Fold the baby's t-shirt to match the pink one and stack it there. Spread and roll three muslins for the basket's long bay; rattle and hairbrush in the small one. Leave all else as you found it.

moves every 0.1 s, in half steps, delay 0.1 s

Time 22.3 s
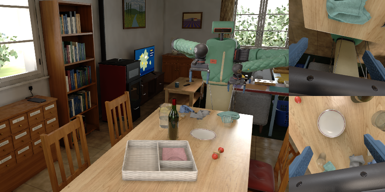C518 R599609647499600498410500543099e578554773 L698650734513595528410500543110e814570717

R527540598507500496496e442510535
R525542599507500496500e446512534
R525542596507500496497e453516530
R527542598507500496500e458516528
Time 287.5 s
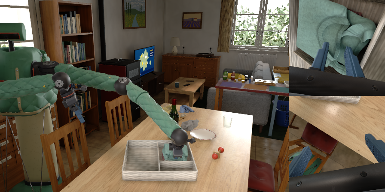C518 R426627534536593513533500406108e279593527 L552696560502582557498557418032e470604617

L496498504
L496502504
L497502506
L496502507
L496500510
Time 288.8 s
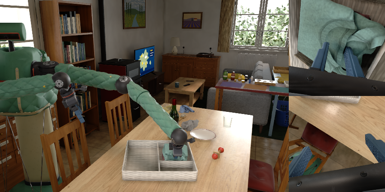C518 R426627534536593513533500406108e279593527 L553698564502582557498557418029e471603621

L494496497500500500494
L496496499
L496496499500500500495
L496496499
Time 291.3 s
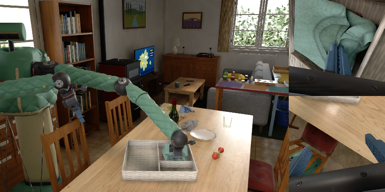C518 R426627534535593513533500406108e280593527 L552699561502582557498557418002e470604616

L496484496
L496488496
L494490494
L494492494
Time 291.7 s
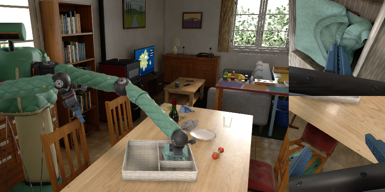C518 R426627534536593513533500406108e280593527 L552697559502582557498557418002e469604615

L494490494
L496492496
L496492496
L494492497
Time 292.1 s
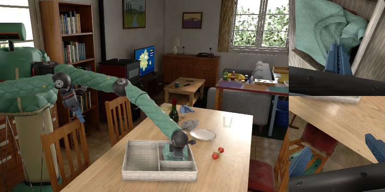C518 R426627534535593513533500406108e280593527 L552697557501582557498557418002e469605613

hold
hold
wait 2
L496486504
L499480504497500500500
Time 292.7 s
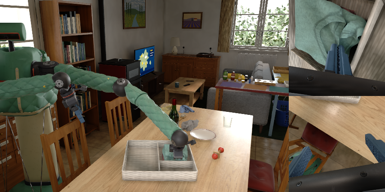C518 R426627534536593513533500406108e280593527 L552697556502582557498557418002e468605612

L499476504
L497476506497500500500
L499476504497500500500
L499476504497500500500
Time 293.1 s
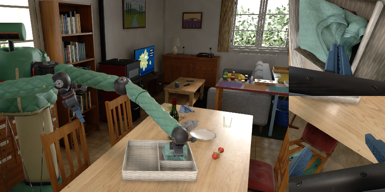C518 R426627534536593513533500406108e280593527 L553693556502583555498555417002e470603615

L497484497494500500500
L496492493492500500500
L494496489492500500500
L494496489493500499500
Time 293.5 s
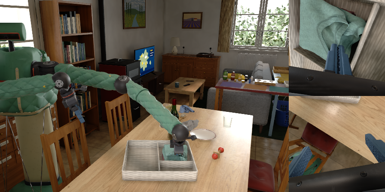C518 R426627534536593513533500406108e280593527 L553691555501586551497551414002e470601617

L496496490493500499500
L497496492493500501500
L496496496
L494494500497498500500
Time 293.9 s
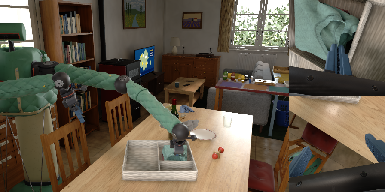C518 R426627534536593513533500406108e280593527 L553691552501588547497547412002e470601617

hold
hold
hold
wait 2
L497500503492500500500
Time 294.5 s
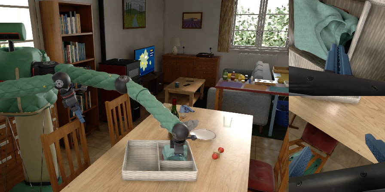C518 R426627534536593513533500406108e280593527 L553691552501588547498547412002e471601617

L497506503483500500500
L497508506480500500500
L497508503479502501500
L497506503479500501500
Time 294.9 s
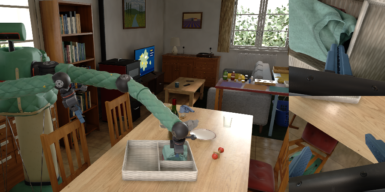C518 R426627534535593513533500406108e280593527 L553693552501592538498538408002e472600623

L496506501480500500510
L496502504487500499506
L497498506494500500509
L497494506
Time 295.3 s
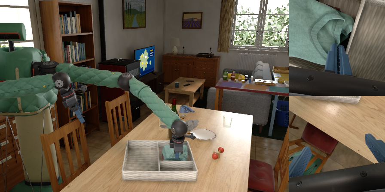C518 R426627534536593513533500406108e279593527 L553696552501596526497526404009e474600631

L497494506500500500510
L496492507
L497492508
hold
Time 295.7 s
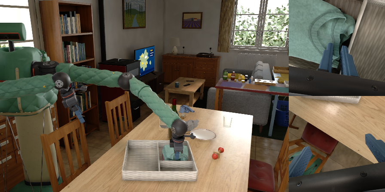C518 R426628534535593513533500406108e280593527 L553695553501597526497526403016e474599632

hold
L496488501e493508459
L496482499
L497476497
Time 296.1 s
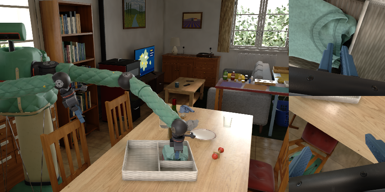C518 R426627534536593513533500406108e280593527 L553695553501597526497526403016e474599633

L496478501
L496480501
L496478501500500500505
L494476506496500501500
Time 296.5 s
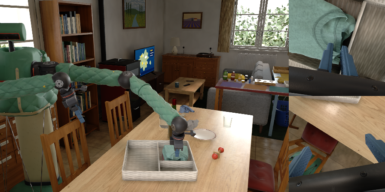C518 R426627534536593513533500406108e280593527 L553691552501597526497526403016e475597633

L494474511490500501510
L493472516489500500500
L492472514489500500514
L492472514489500500500
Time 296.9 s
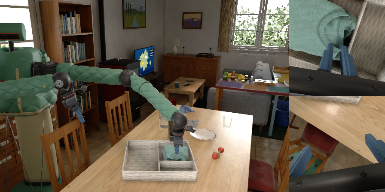C518 R426628534535593513533500406108e280593527 L552687553501598521497521402016e476595640

L490470518489500500533
L487464535489500503500
L487456555489498506527
L487452564487498507500
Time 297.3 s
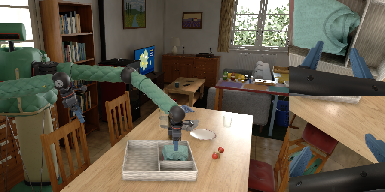C518 R426628534536593513533500406108e280593527 L551681558500599512497512401053e477593652

L486450565487500507527
L484450564487500507500
L486454559489500508500
L490470538
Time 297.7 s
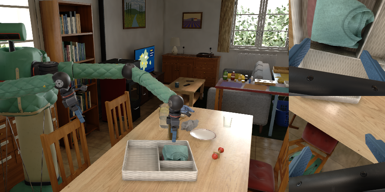C518 R426627534536593513533500406108e279593527 L548671571496600503497503400100e476591671

L494488514497500503500
hold
hold
hold
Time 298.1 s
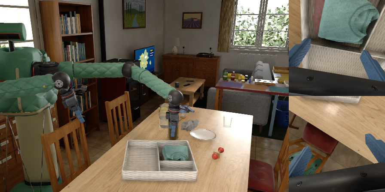C518 R426628534536593513533500406108e280593527 L547668576493600500497500400100e475590677

hold
L496494504
hold
hold
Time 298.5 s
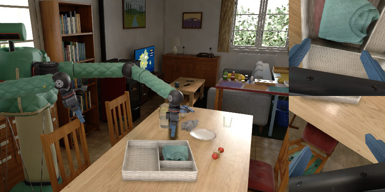C518 R426627534535593513533500406108e280593527 L547668576493600500497500400100e475590678

hold
L499502504500514500497
L501508507499528499500
L503510508499534499500
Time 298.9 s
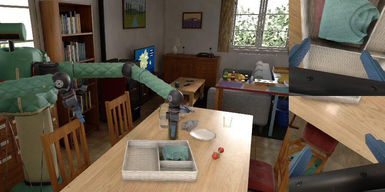C518 R426627534535593513533500406108e280593527 L547668576493600500493500400100e475590678

L503510508499534499500
L503510506499534499496
L503510506499532499494
L501510507499534499500
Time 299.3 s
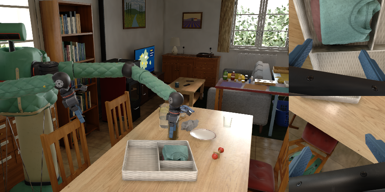C518 R426627534535593513533500406108e280593527 L549671578494600501469499405093e475590677

L503510508499534499500
L504510507499534499500
Re517506511 L504510507499534499496e504512470
L504510507499534499500e501514470
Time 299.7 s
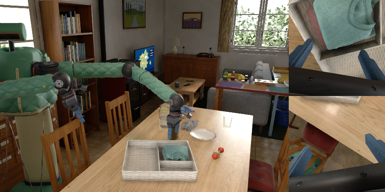C518 R426627534536593513533500406108e279593527 L550674579495600501448498414091e475590677

L504510507499534499500
L501508507499532499500
L501510507500532497495
L501510507499534499500
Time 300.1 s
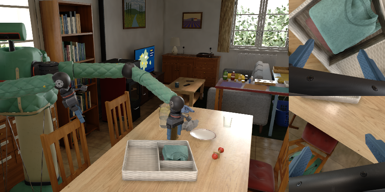C518 R426627534536593513533500406108e279593527 L551677579496600501429498430087e475591677

L503510506499534499500
L504510507499532499500
L504510507499534499496
L503510508499534499500
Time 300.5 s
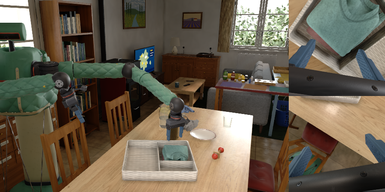C518 R426627534536593513533500406108e279593527 L553681581498600501412499453082e475591676

L501510507499534499500
L501510507499534499500
L503510506499534499496
L504510507499534499500
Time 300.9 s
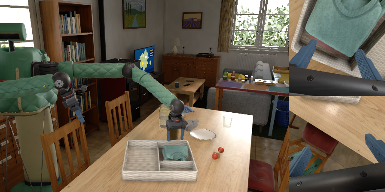C518 R426627534536593513533500406108e279593527 L554684582499600501403499476078e475591676

L504510507499532499500
L501510507499532499500
L501510507499530499500
L500516506500520500500
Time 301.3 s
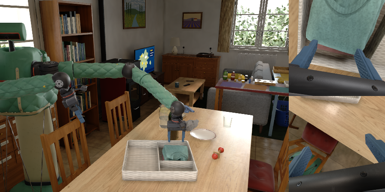C518 R426627534536593513533500406108e279593527 L555687582500600500400500498074e475591675

L499520501500508500497
L497524500
L496524501
L496518501
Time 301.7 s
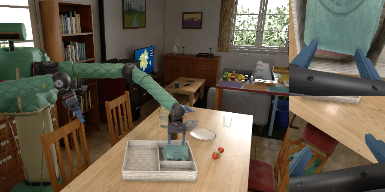C518 R426627534536593513533500406108e279593527 L556692583500600500401500511072e476591673

L497512503
L497508503
L497508503
L496508501
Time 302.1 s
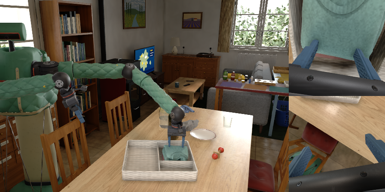C518 R426627534535593513533500406108e279593527 L556696583500600500401500510071e476591672

L496510501
L497510503
L497510503
L496508501
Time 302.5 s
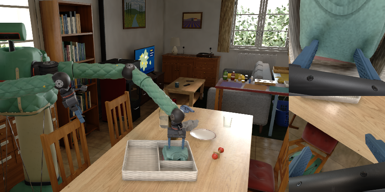C518 R426627534536593513533500406108e279593527 L556699583500600500401500510071e476592670

L496508501
hold
hold
hold
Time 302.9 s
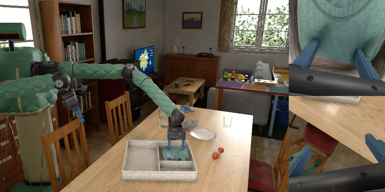C518 R426627534536593513533500406108e280593527 L555701583500600500401500510071e476592669

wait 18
L496496501
L496494501
L497494503
L497494506500498500500
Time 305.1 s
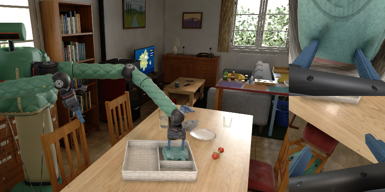C518 R426627534535593513533500406108e280593527 L555701583500600500401500510071e476592670

L496496507
L494496508500498500500
L494496511
L494496511500498500500
